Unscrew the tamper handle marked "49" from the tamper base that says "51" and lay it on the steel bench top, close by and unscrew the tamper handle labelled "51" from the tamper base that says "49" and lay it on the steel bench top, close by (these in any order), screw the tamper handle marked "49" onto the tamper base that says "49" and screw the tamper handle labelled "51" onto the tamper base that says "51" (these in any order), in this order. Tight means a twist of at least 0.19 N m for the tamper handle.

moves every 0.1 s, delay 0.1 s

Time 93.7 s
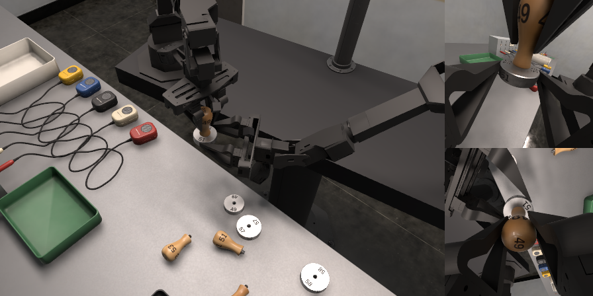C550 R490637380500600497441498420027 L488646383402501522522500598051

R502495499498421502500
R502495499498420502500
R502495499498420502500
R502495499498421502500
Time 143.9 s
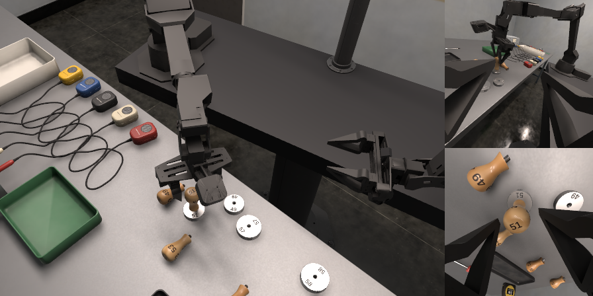C550 R483672360499600495589503546056 L551645368402501522522500598066

R500493497501495496500
hold
R501492496499499499460
R500492496499500499460
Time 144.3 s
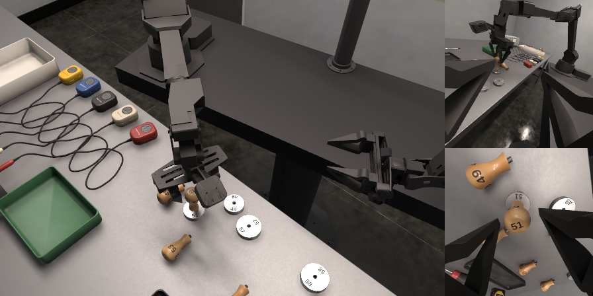C550 R483672360502600498587499550048 L551645368402501522522500598066

R500492496499500499460
R500493497499500499490
R500493497498500500490
R500496499499500500490
R499502503500500501500
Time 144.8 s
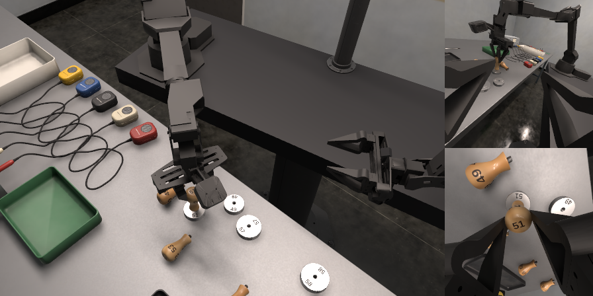C550 R483671360502600498587499550033 L551645368402501522522500598066

R499505504501515501500
R500505504501537500500
R501505503502558499500
R501505503502569499500
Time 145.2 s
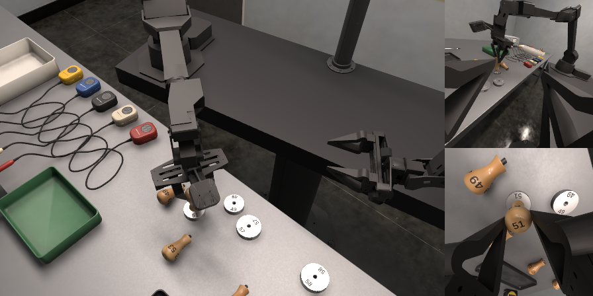C550 R482672360502600497595499530033 L551645368402501522522500598066

R501506503502572499500
R502506503502573498500
R502506503502573498500
R503505503502573498500
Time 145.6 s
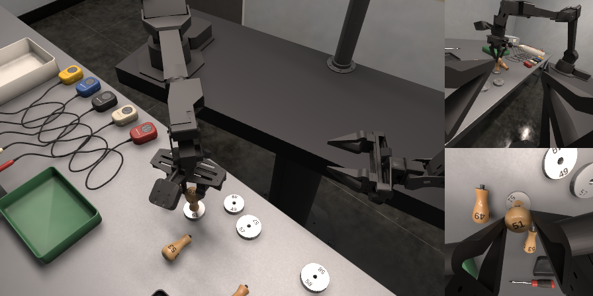C550 R482672360501600497582497443033 L551645368402501522522500598066

R503505503503573498500
R503505502502573498500
R504506502502573498500
R504506502502573498500
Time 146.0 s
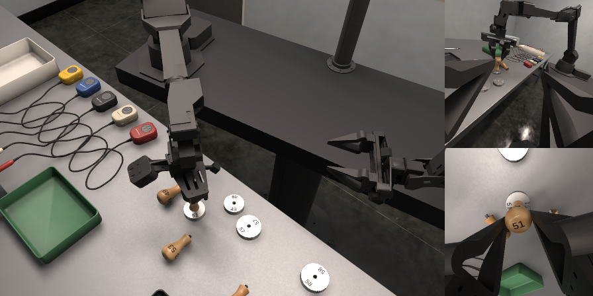C550 R482672360501600497514497401033 L551645368402501522522500598066

R503506502502573498500
R503506502502573498500
R503506501502559498500
R502506501501537499500
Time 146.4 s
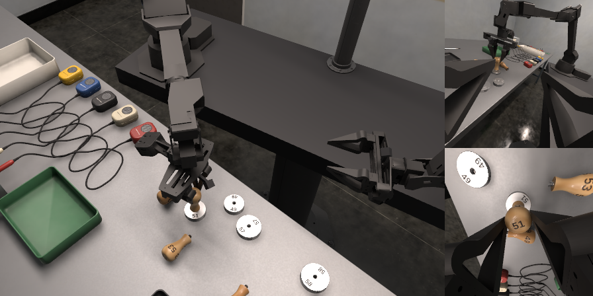C550 R482672360501600498446499416033 L551645368402501522522500598066

hold
hold
R501502501
R502482498497500499500
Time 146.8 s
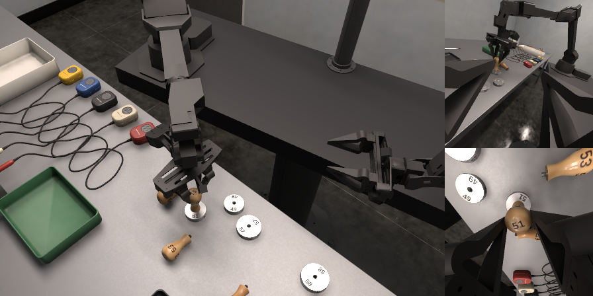C550 R482672360501600497429499430033 L551645368402501522522500598066

R502460496494497499500
R503447495493485499500
R504436494491470500500
R505433495490453500500
R505436498490442501500
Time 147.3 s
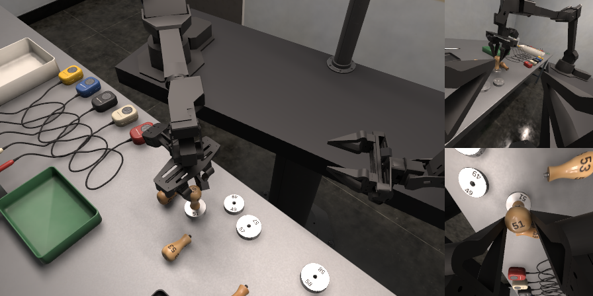C550 R482667360501600498443499418033 L551645368402501522522500598066

R505444503492436502500
R505451508493433502500
R505453510493432502500
R506453511493431502500
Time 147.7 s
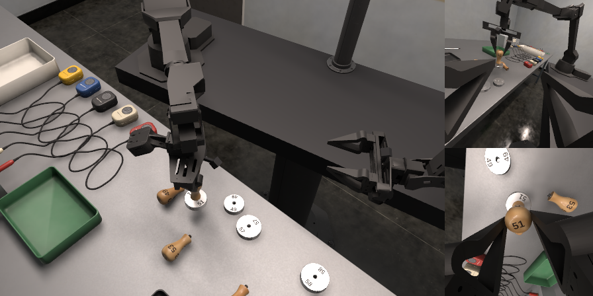C550 R483661362502600498501498400033 L551645368402501522522500598066

R506453512493430502500
R506452512493429502500
R505452512492429502500
R504453511492429502500
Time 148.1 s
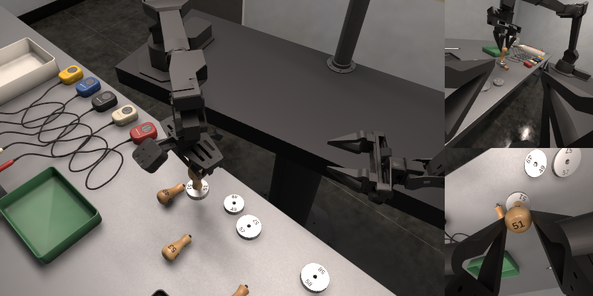C550 R484656365502600498571498430033 L551645368402501522522500598066

R504454512492429502500
R504454512493429502500
R504454513493429502500
R504455514493429502500
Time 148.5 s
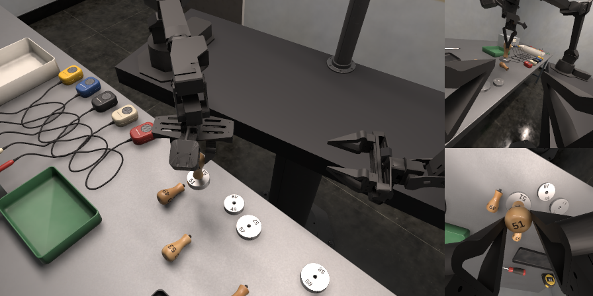C550 R485650369502600498599499511033 L551645368402501522522500598066

R504456514493429502500
R504456515493429502500 L497490500
R504456514493429502500 L484493502
R505455514493429502500 L468496504499500502500
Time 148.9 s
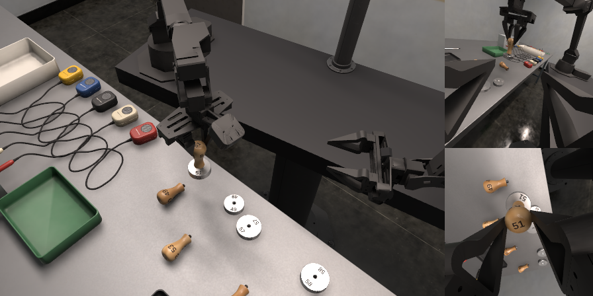C550 R486645372502600498562500579033 L551645368402501522522500598066

R505456514493430502500 L451498509
R505456514493429502500 L442499513
R504457514493429502500 L437497517
R503457515493429502500 L436496518500500501500
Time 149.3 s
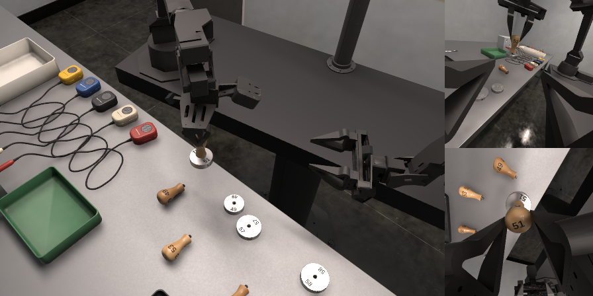C550 R488640375501600498497502600033 L540645369402501522522501598066

R504456515493429502500 L436494518501500501500
R504454514492430502500 L437492517
R505454514492431501500 L437492517
R504454512491434501500 L438492517
